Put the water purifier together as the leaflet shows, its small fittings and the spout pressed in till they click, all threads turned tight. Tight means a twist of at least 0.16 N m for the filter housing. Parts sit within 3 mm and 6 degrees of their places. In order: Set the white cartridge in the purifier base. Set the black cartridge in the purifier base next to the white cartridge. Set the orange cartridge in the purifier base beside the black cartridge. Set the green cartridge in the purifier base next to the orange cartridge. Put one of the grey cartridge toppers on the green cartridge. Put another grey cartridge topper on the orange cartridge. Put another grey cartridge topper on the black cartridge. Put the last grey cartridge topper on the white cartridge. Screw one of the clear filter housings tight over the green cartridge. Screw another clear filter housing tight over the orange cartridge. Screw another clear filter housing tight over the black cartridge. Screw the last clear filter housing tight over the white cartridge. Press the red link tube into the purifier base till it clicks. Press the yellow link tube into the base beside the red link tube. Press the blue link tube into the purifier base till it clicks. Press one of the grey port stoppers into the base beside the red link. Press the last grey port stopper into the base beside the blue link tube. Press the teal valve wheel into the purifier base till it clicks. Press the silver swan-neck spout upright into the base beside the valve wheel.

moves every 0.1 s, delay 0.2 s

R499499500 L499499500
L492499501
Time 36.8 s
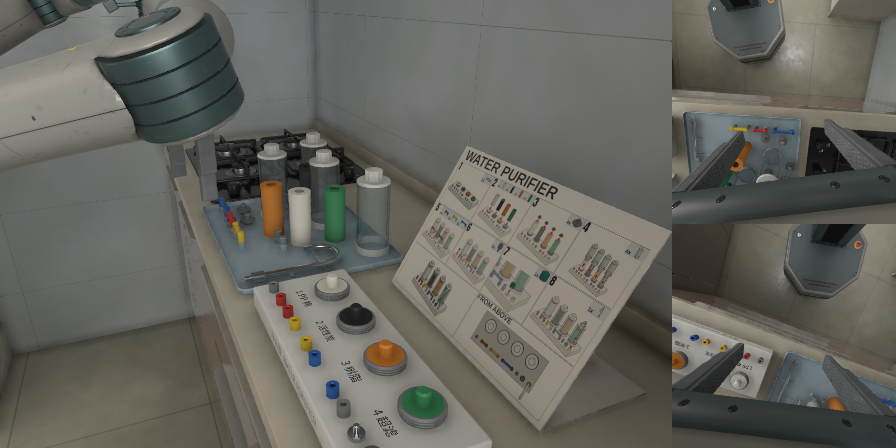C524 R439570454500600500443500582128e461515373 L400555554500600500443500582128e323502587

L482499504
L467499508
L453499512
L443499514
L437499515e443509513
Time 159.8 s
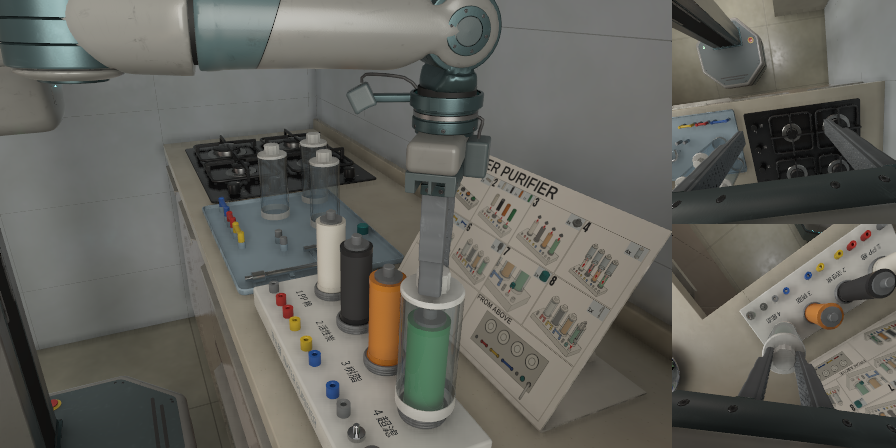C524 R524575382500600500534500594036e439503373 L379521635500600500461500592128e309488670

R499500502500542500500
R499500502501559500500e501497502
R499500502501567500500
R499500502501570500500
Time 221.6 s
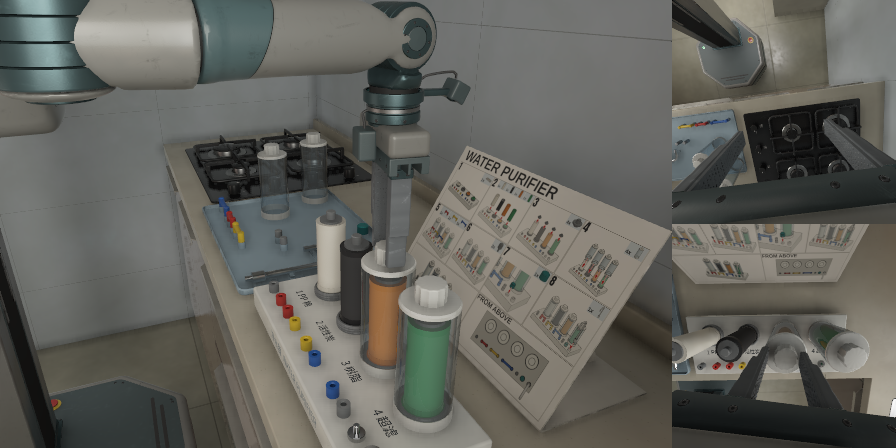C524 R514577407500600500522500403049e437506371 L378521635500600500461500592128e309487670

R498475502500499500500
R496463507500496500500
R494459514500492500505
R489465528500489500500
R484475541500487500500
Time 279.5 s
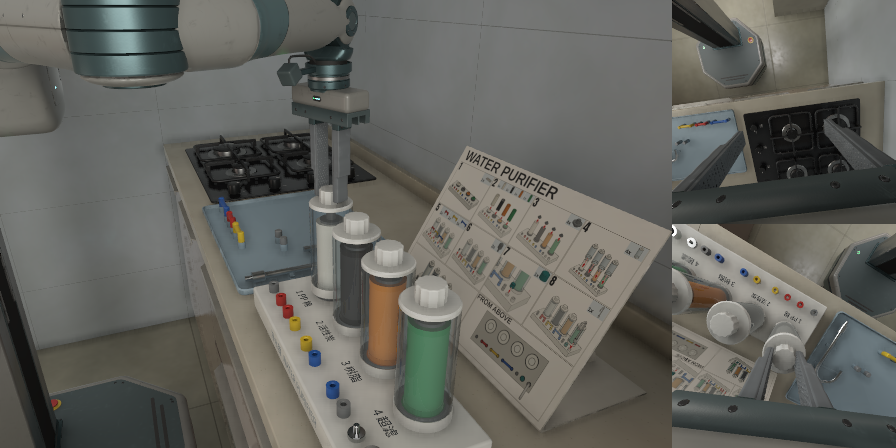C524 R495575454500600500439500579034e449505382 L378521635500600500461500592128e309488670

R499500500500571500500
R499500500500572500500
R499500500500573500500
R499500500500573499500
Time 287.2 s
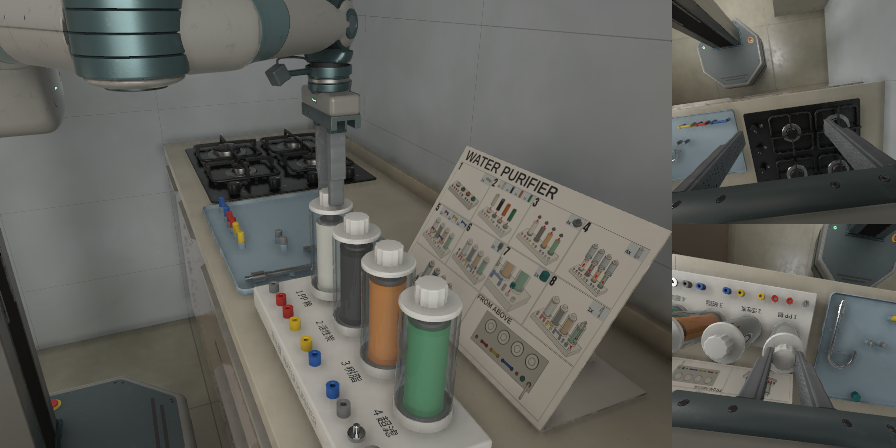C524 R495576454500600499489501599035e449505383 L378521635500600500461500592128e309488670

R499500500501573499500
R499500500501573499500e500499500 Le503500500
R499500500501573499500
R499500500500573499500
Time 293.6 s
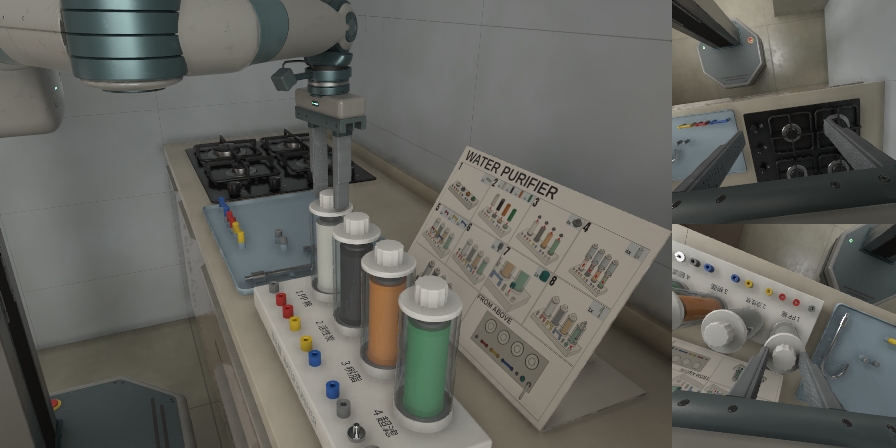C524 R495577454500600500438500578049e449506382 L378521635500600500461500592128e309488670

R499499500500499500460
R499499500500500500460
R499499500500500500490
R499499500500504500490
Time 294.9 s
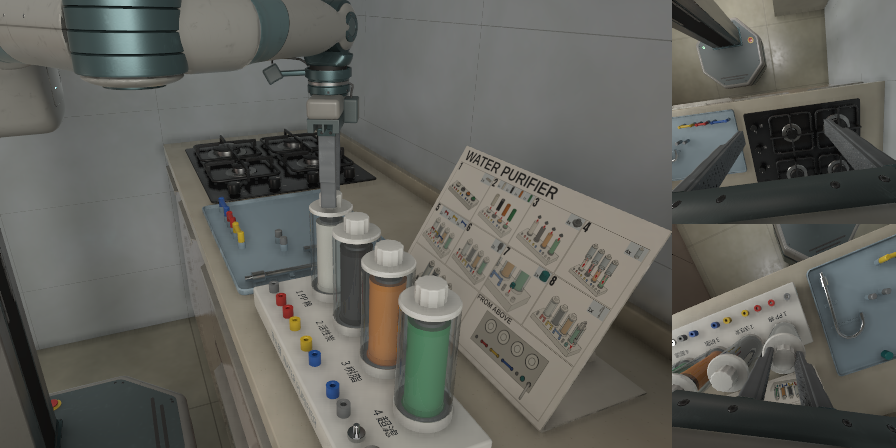C524 R495577454500600500531500595035e449506383 L378521635500600500461500592128e308487670

R499500499501571499500 Le503503501
R499500499501571499500
R499500500500568499500e502500501
R499499500500550499500
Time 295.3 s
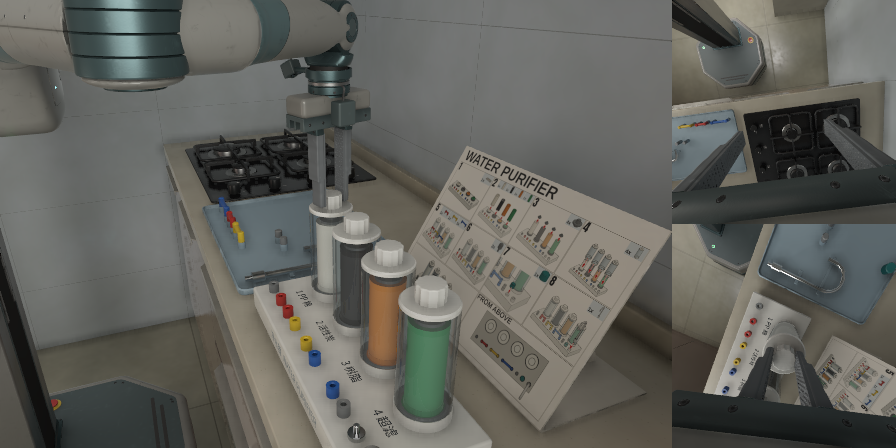C524 R495577454500600500593500537035e449506383 L378521635500600500461500592128e309488670

hold
hold
hold
hold
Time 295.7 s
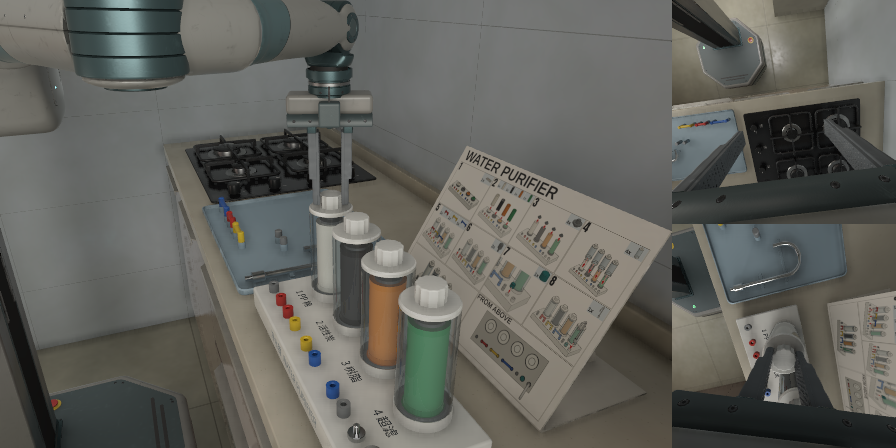C524 R495577454500600500600500496035e449506383 L378521635500600500461500592128e309488670

R499499499
R499499499501502499515
hold
hold
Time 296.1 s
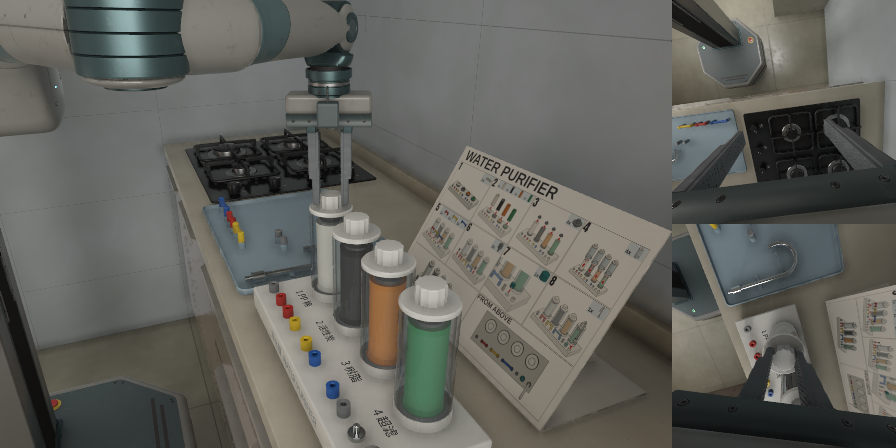C524 R495577454500600499600500496037e449506383 L378521635500600500461500592128e309488670

R500499500500501500500
hold
hold
hold
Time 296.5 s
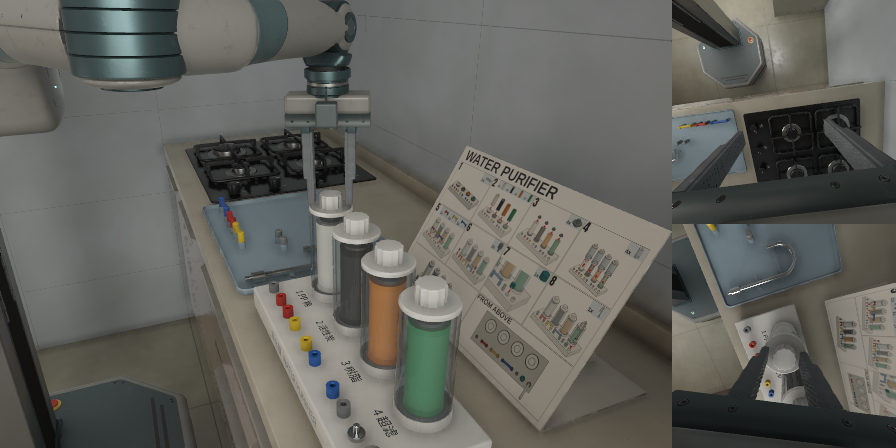C524 R495577454501600500600499494049e449506382 L378521635500600500461500592128e309488670

hold
R498488500
R497477501
R496467504
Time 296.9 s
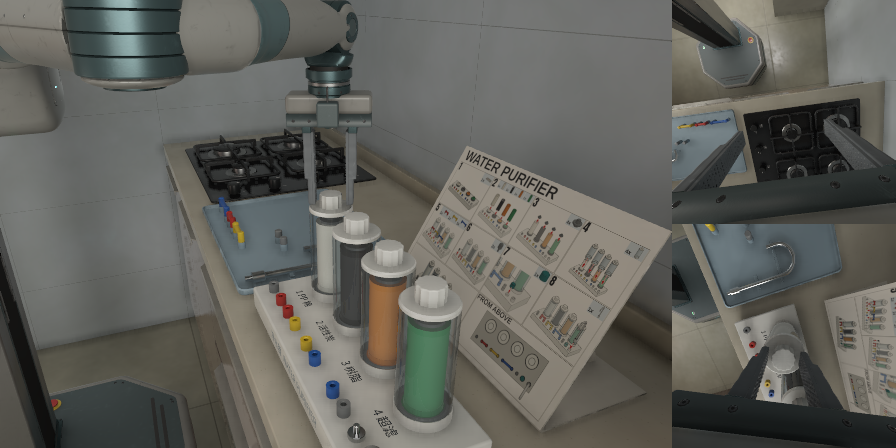C524 R495576454500600500600500494049e449506382 L378521635500600500461500592128e309488670

R492464509
R486473518500499500500
R479486528500498500481
R472502539500495499500e516496520
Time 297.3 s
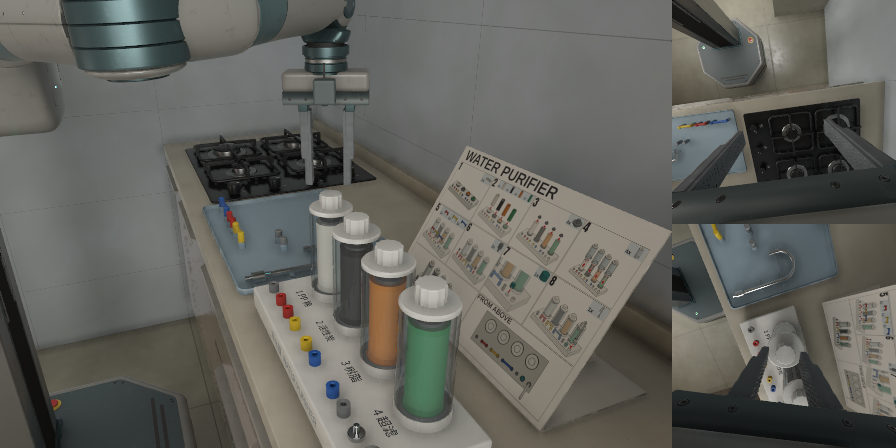C524 R492566458501600500600499494047e450503383 L378521635500600500461500592128e309488670

R466513547500493499500
R463520552500492498500
R461523554500491498500
R460524554500491498500
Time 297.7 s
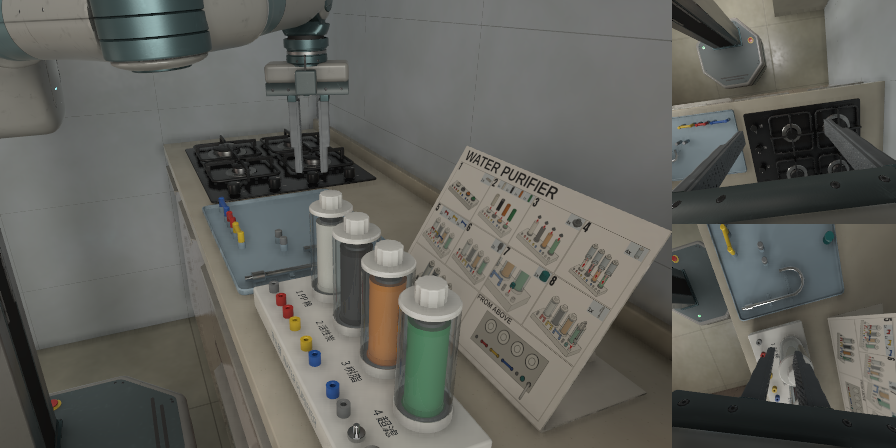C524 R484569470502600500600498500030e455502390 L378521635500600500461500592128e309488670

R460525554501491499500
R460525555501491499500e528510548
R460525555501491499500
R460525555501491498500
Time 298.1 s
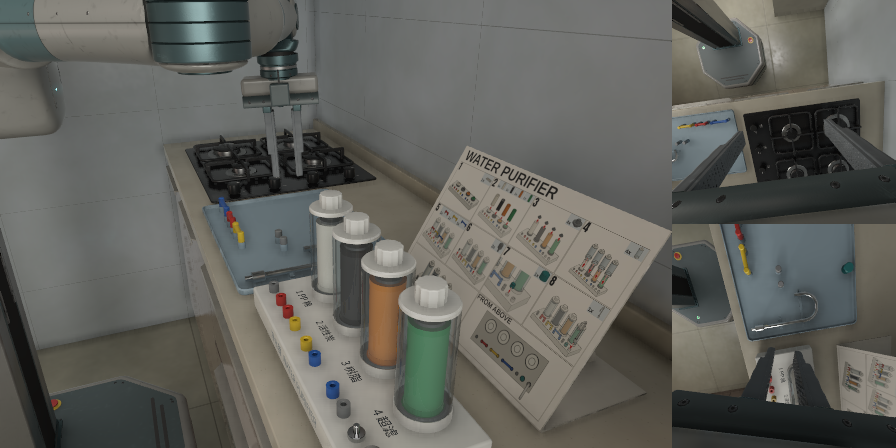C524 R471577488504600500599496510030e464506403 L378521636500600500461500592128e309488670

R460525555501491498500
R460524555501491498500
R461524554501490499500e518518567
R461525554501491499500e514520570
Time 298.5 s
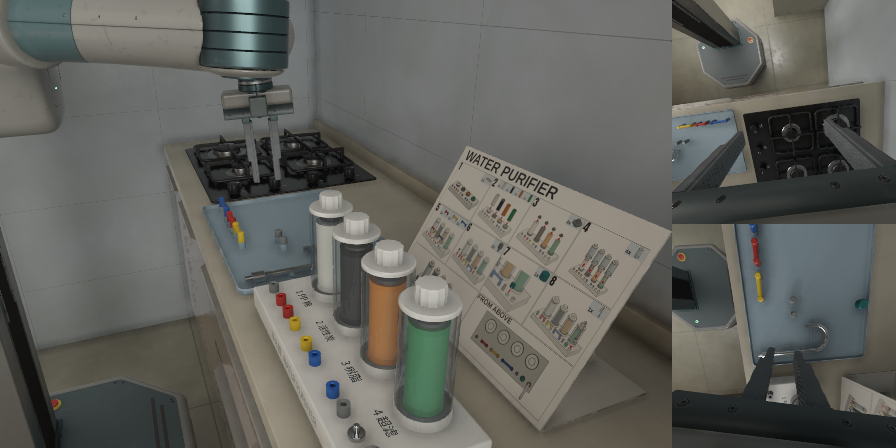C524 R459585506506600500598494520030e472510423 L378521636500600500461500592128e309488670

R461525554501491499500e511520569
R460525555502491498500e506523572
R460525554502491498500e502523571
R461526553502491498500
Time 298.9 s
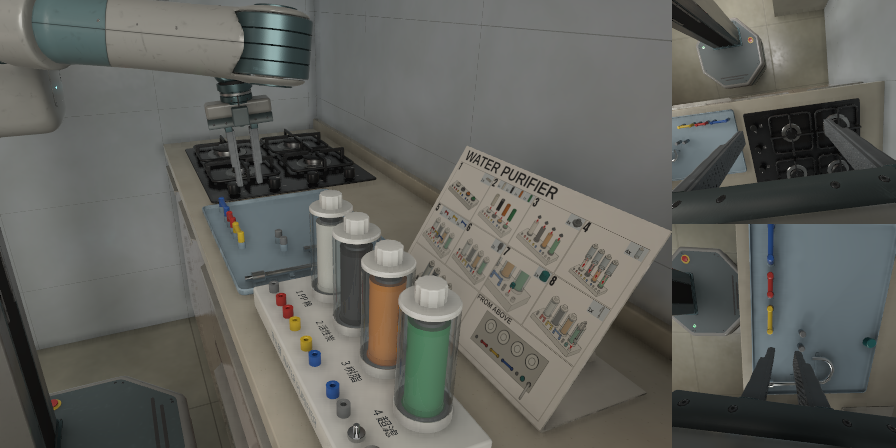C524 R447593523508600502595492529030e476516445 L378521636500600500461500592128e309488670

R463528550501492499500
R469534542501495499500
R476538531
R485538518
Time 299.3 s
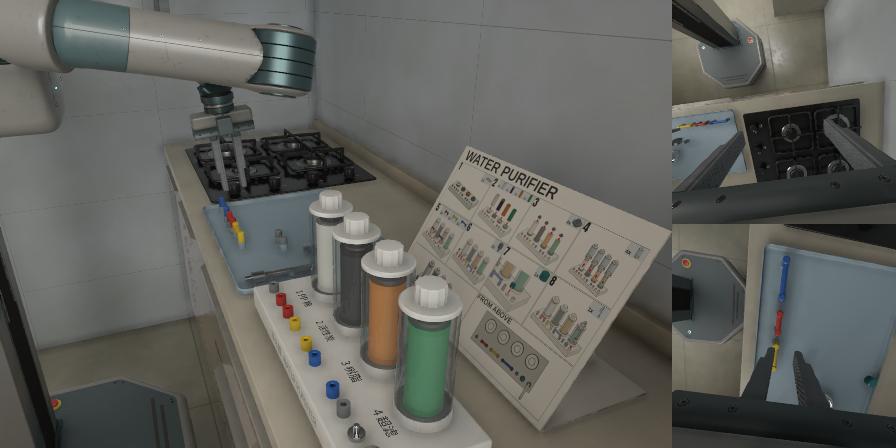C524 R435603540509600503592490538030e475525467 L378521636500600500461500592128e309488670

R492532509
R497521503
hold
hold
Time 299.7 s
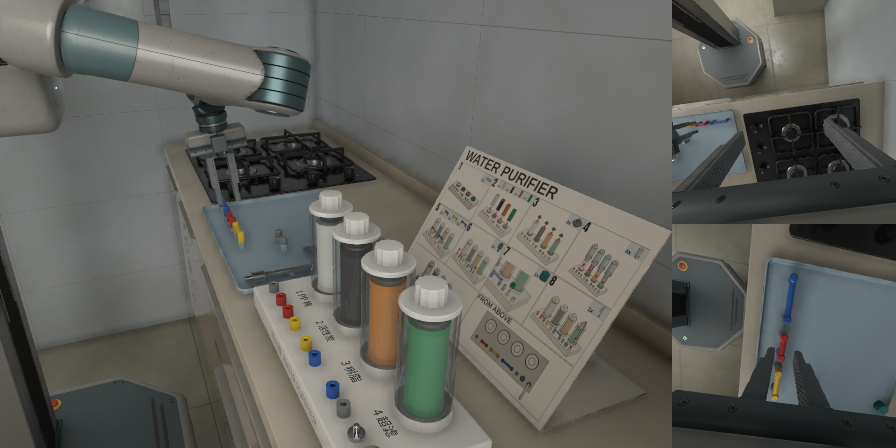C524 R432614545509599503592490538030e472533473 L378521636500600500461500592128e309488670

R499501499
hold
hold
hold
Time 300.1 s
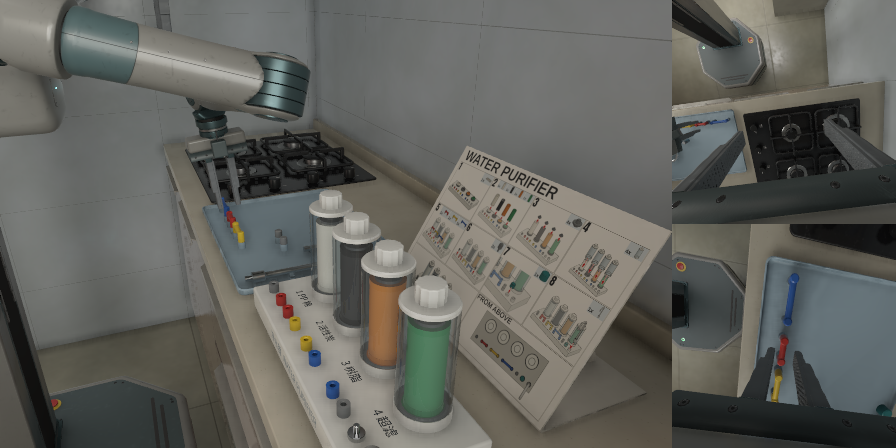C524 R432615545509599504592490538030e472534473 L378521636500600500461500592128e309488670

hold
R500499498
hold
R500499498
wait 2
R501506498
R502512498
R501520498
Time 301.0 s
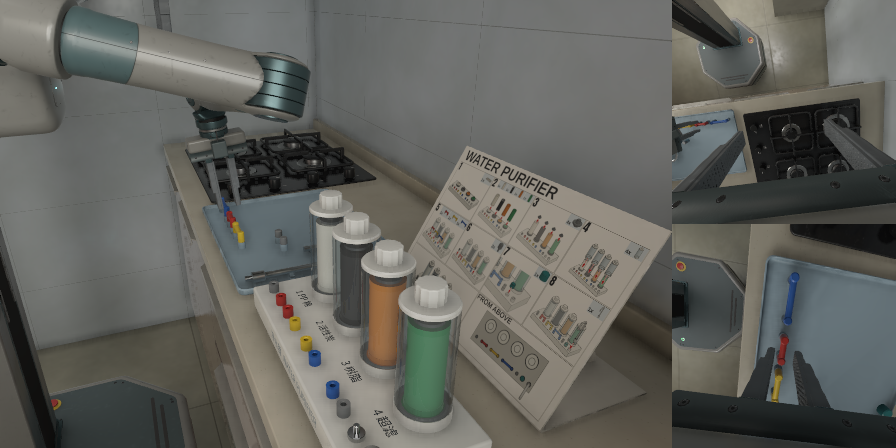C524 R432615545509599504592490538030e472534472 L378521636500600500461500592128e309488670

R501523499
R500521499
R499517499
R499510499
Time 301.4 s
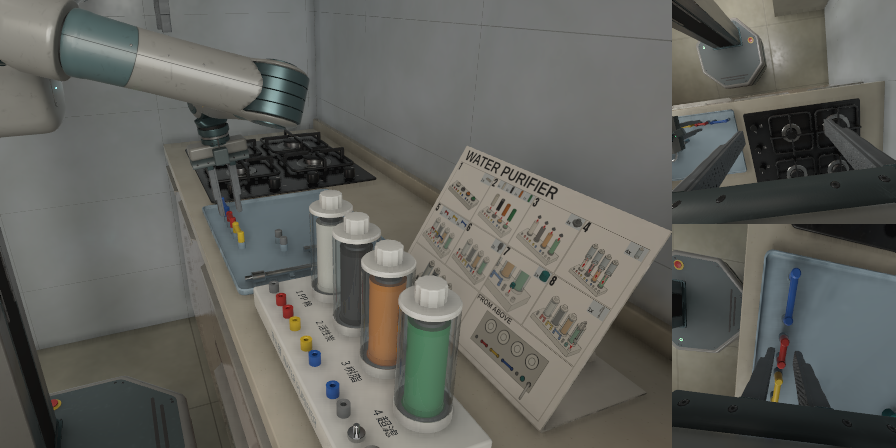C524 R433622545509600504592490538030e471538472 L378521636500600500461500592128e309488670

hold
hold
R500500499500500500470
hold
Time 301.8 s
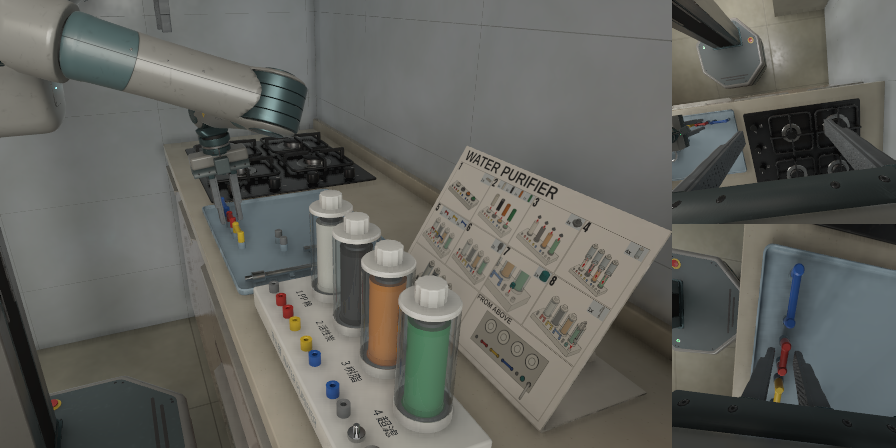C524 R432624545509599504592490538030e470540472 L378521636500600500461500592128e309488670

hold
hold
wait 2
R499488498
R500476497e505483501
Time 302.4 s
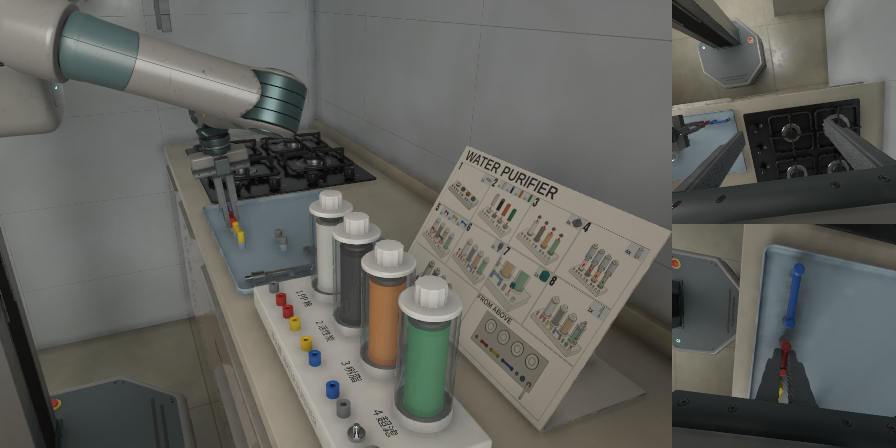C524 R433624545509600504592490538011e470540472 L378521636500600500461500592128e309488670

R501461494e509473496
R504454487e511468489
R509457474e512469473
R515465460e511472457
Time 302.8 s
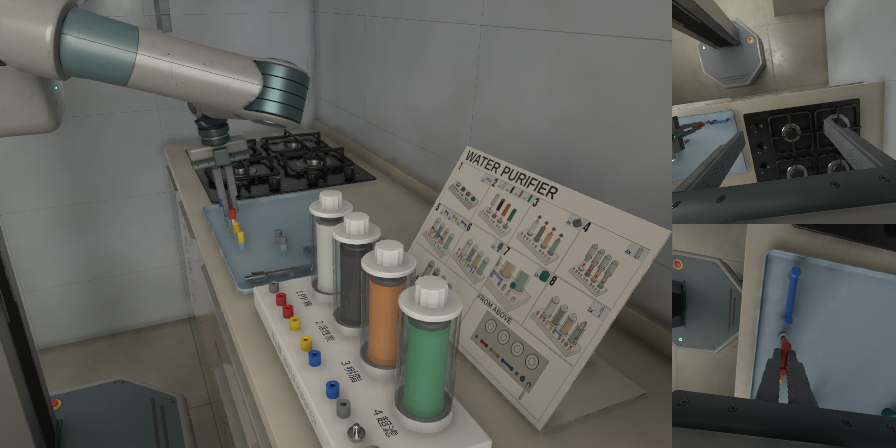C524 R433613543509599504592490538011e472533471 L378521636500600500461500592128e309488670

R521475447
R525481439
R526485434
R526486432
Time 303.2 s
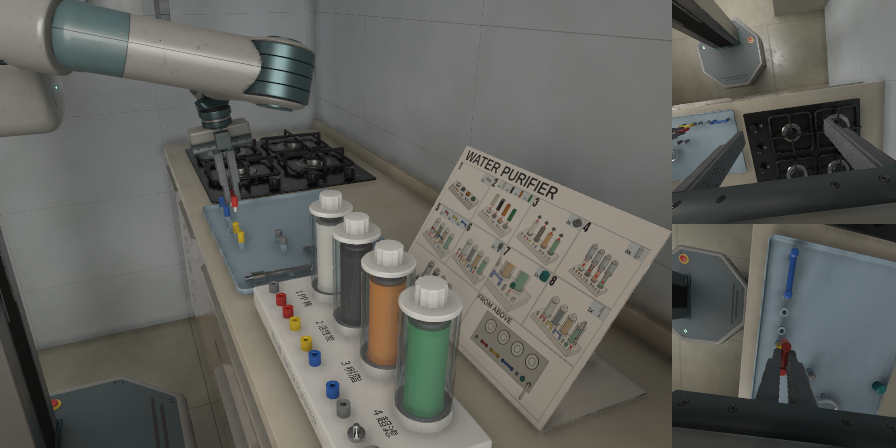C524 R439606529509599504592490538011e475525454 L378521636500600500461500592128e309488670

R526486432e490479418
R527486432e484479417
R527487432e478479417
R527487431e472479418
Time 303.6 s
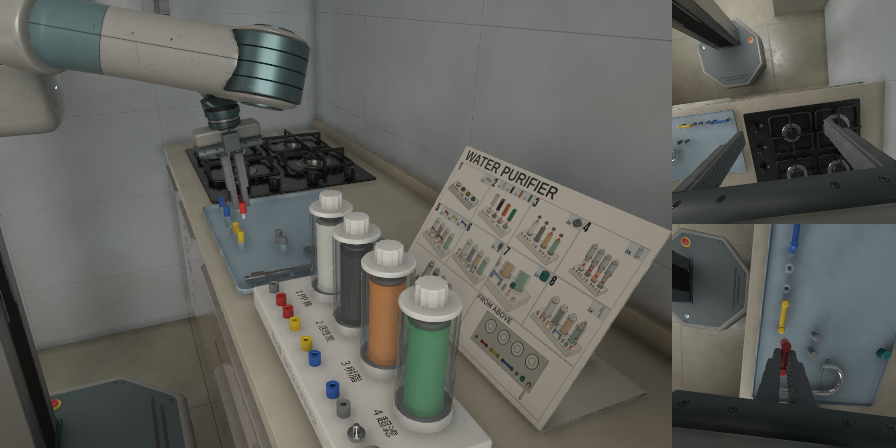C524 R449601506509599504592490538011e473519428 L378521636500600500461500592128e309488670

R526487431
R527487431
R527487432
R527487432
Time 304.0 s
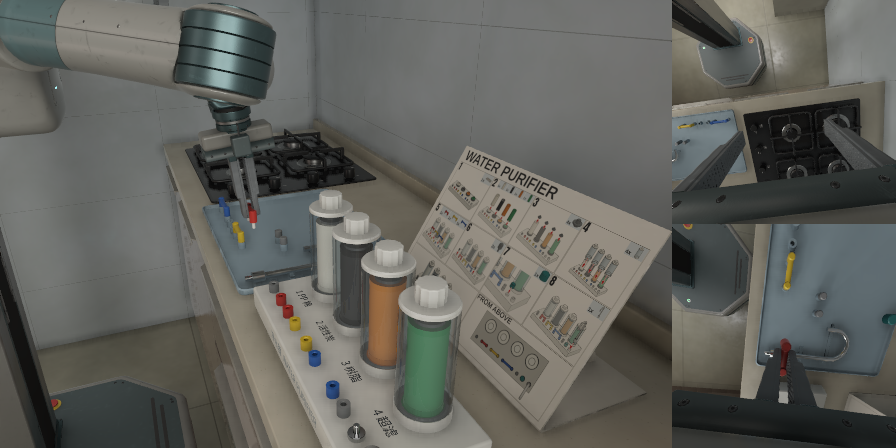C524 R458597484509599504592490538011e463513402 L378521636500600500461500592128e309488670

R527487432
R527487432
R526487432
R526489434
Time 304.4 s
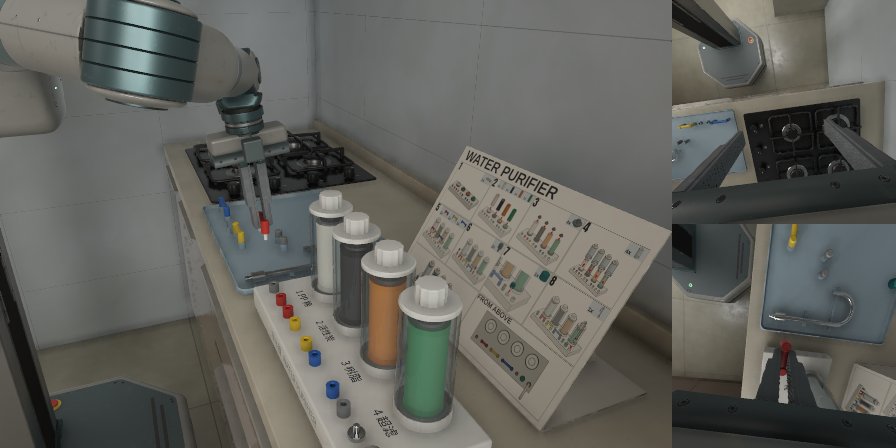C524 R465593465509600504592490538011e447510380 L378521635500600500461500592128e309488670

R523496441
R518505451
R513521465
R508533478
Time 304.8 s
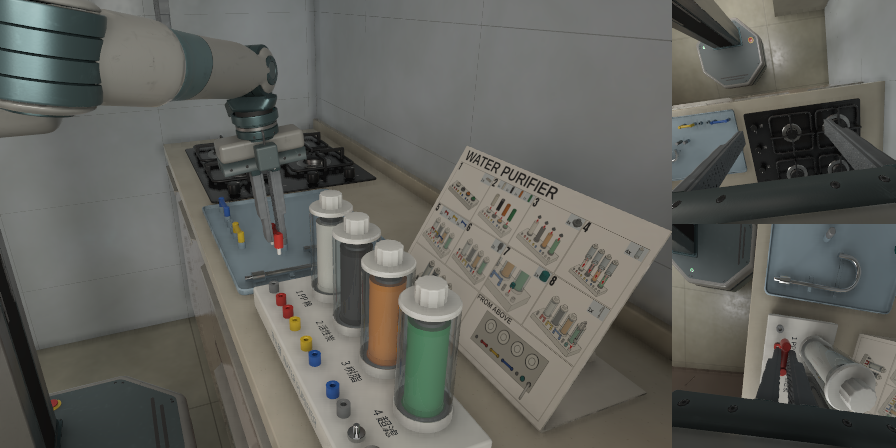C524 R473592446509600504592490538011e432509367 L378521635500600500461500592128e309488670

R504538488
R501534495e506505504
R500522498e506501504
hold
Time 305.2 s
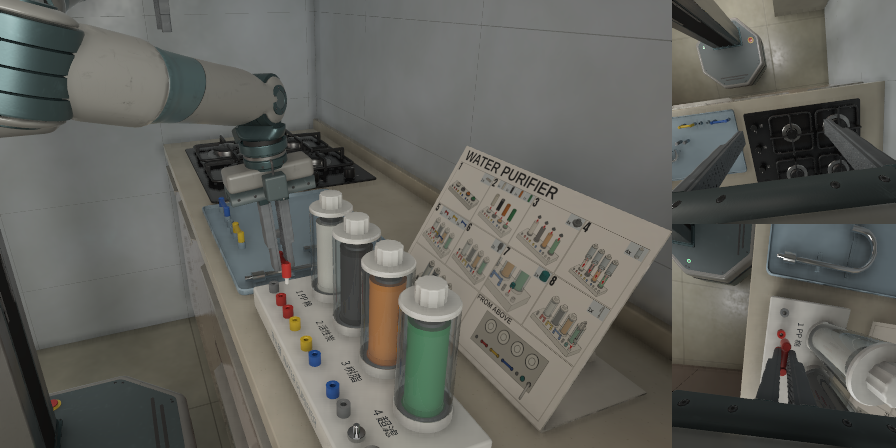C524 R475604440509600504592490538011e430511366 L379521635500600500461500592128e309488670

hold
hold
hold
hold
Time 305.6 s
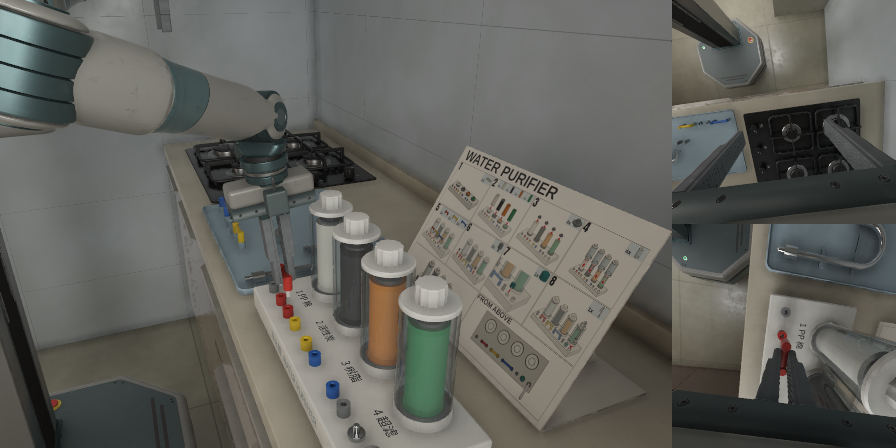C524 R476605440509599504592490538011e431510367 L378521635500600500461500592128e309488670

hold
hold
R498499501
hold
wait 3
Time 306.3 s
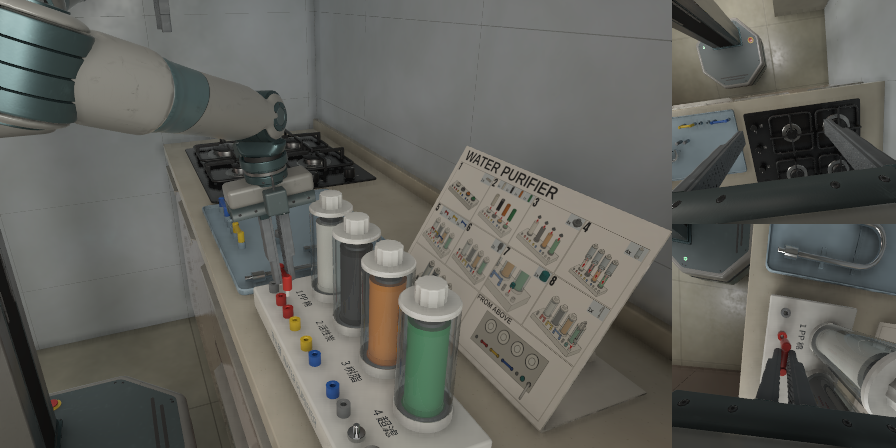C524 R475605441509599504592490538011e431510367 L378521635500600500461500592128e309488670

R499504501
R498508501
R498511501
R498511500
R499509500
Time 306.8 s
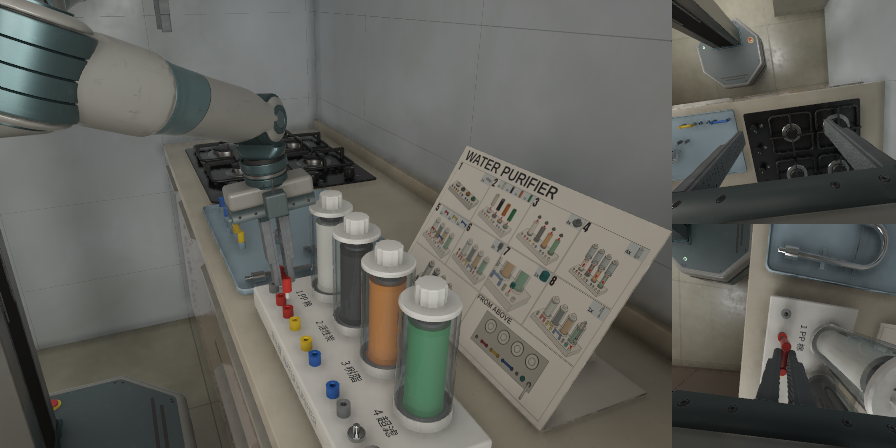C524 R475608441509600504592490538011e432511367 L378521635500600500461500592128e309488670

R499507500
R499505500
R499504500
R499504499
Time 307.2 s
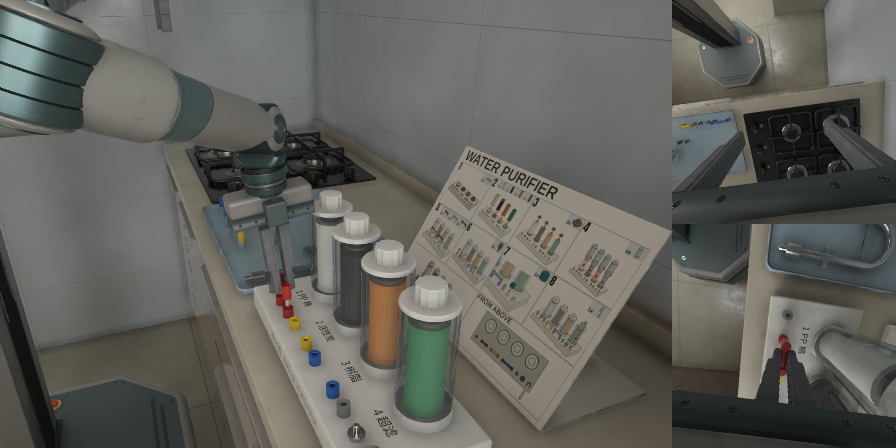C524 R475610441509600504592490538011e433512368 L378521635500600500461500592128e309488670

R499504499
R499503499
hold
hold
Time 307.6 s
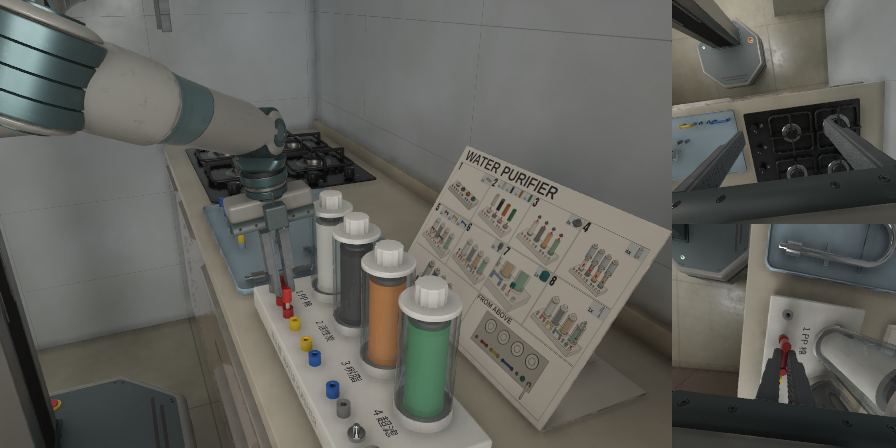C524 R475611441509599504592490538011e433512368 L378521635500600500461500592128e309488670

R499500500
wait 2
R499503500
R499507500
R499510500
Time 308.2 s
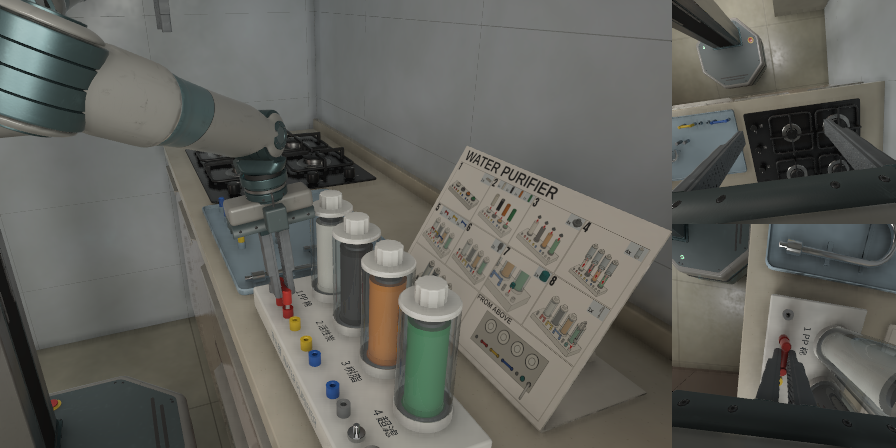C524 R475613441509599504592490538011e433512368 L378521635500600500461500592128e309488670

R499512500
R499512501
R499515501
hold
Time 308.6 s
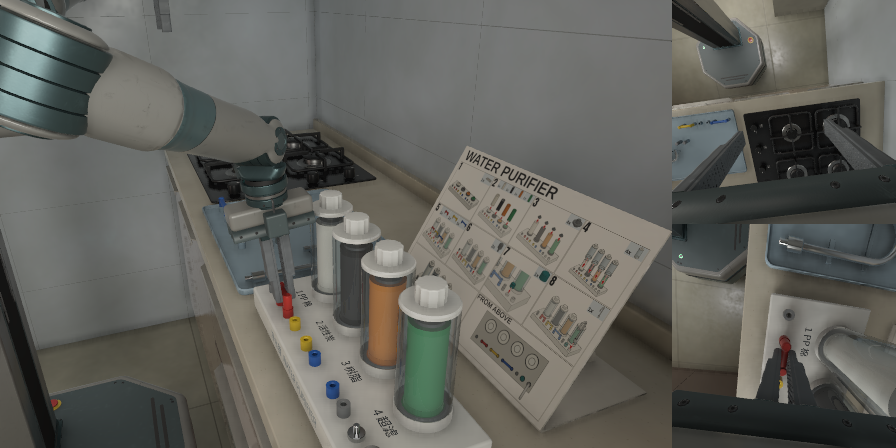C524 R475614441510599504592489538011e433513369 L378521635500600500461500592128e309488670

R499516501
hold
hold
hold
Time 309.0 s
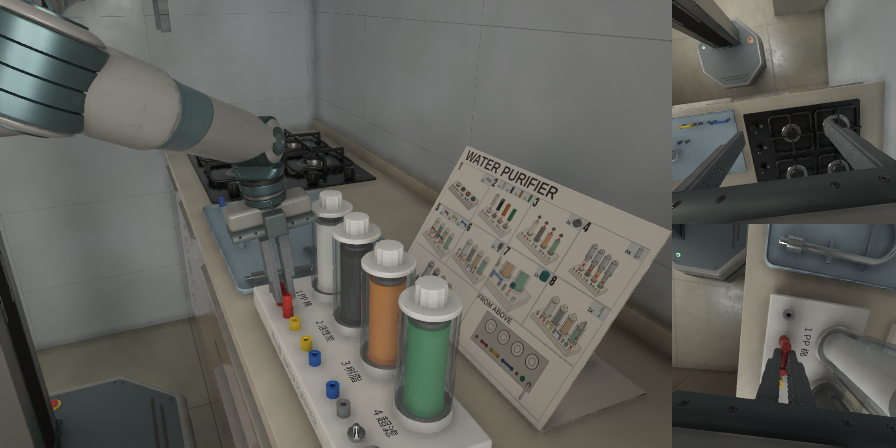C524 R475614441511599503592489538011e434513369 L378521636500600500462500592128e309488670

hold
R499510500
R499506500
R499501501
R499497501
R499496501
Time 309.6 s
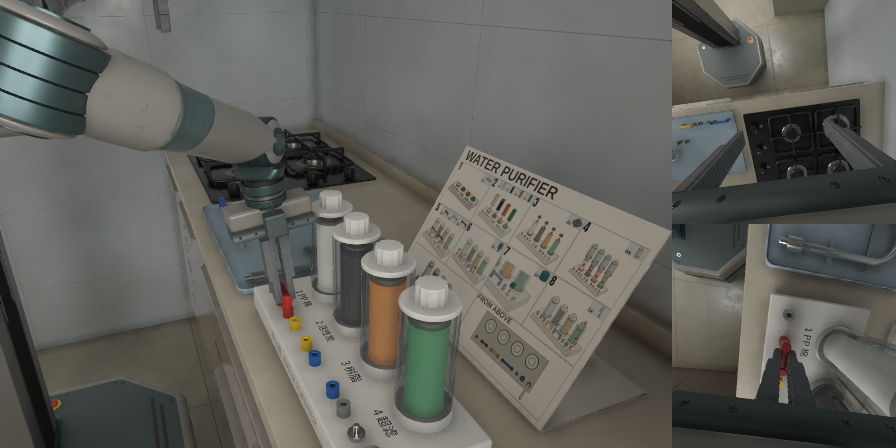C524 R475615441510599503592489538011e434513369 L378521636500600500461500592128e309488670

hold
hold
hold
hold
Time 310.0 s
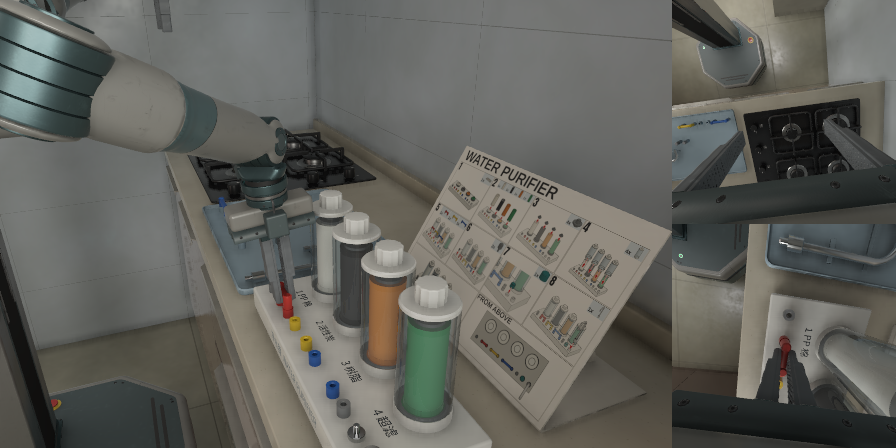C524 R475615441510599503592490538011e434513369 L379521635500600500461500592128e309488670

R499496501501500500514
hold
hold
hold
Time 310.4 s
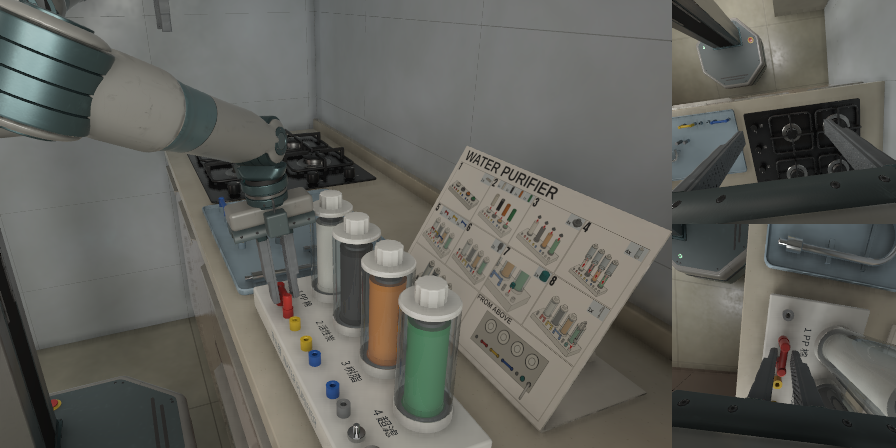C524 R475614441510599504592490538025e433513369 L378521635500600500461500592128e309488670

hold
hold
hold
R499489500
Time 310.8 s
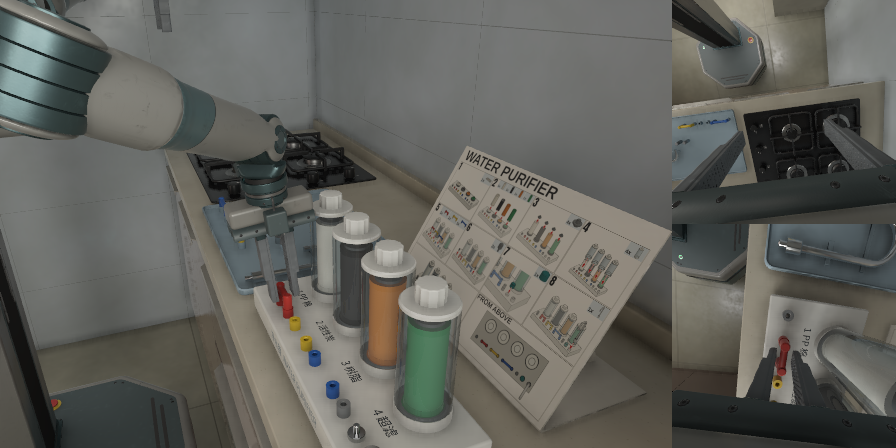C524 R475614441510599504592490538025e433513369 L378521635500600500461500592128e309488670

R498478501
R497465505
R495461511500500500506
R490466524
R485476536
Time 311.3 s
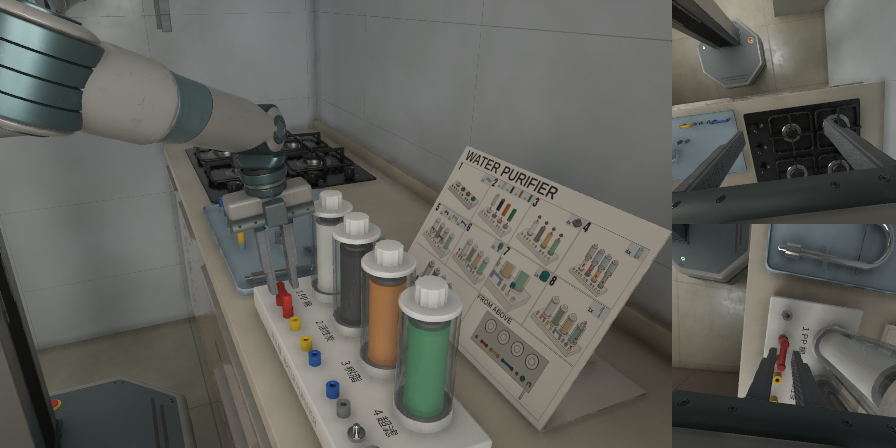C524 R475607442510599504592490538025e432511367 L378521635500600500461500592128e309488670

R479488549e535498528
R475496557
R473500562
R472502564
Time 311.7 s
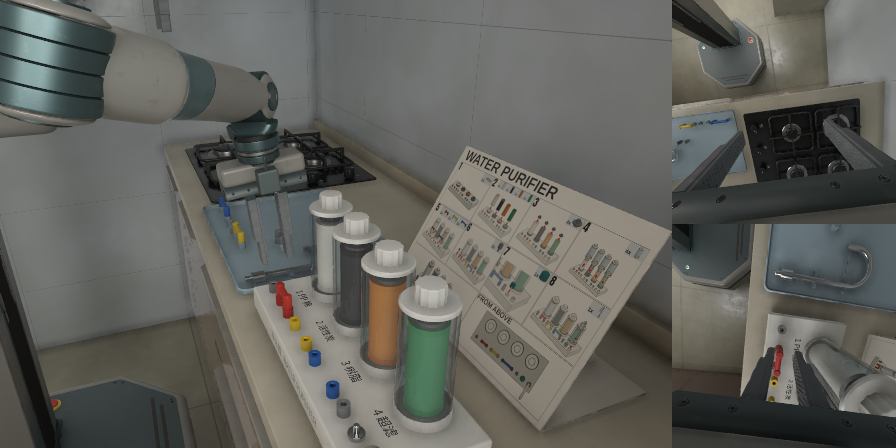C524 R470600453510599504592490538031e440510374 L378521635500600500461500592128e309488670

R471502565
R471503566e549509566
R472503566e546511571
R471503565e542511574
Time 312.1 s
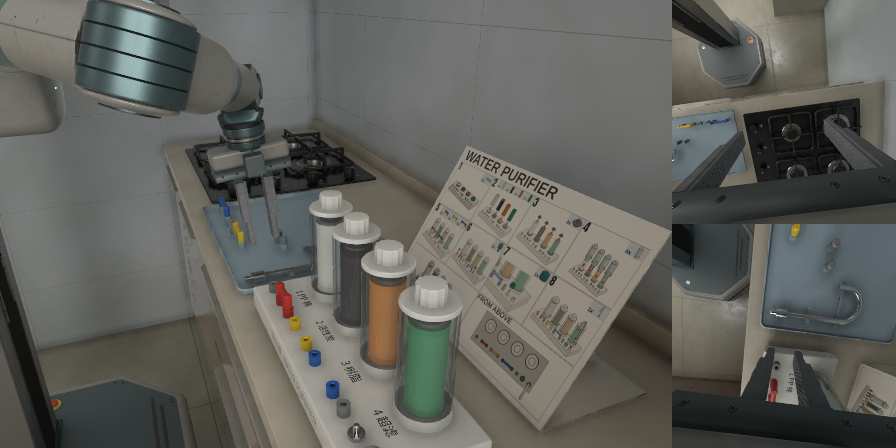C524 R462600474510599503592490538031e456513391 L378521635500600500461500592128e309488670

R472503565
R471503565
R472503565
R472503565e522513581
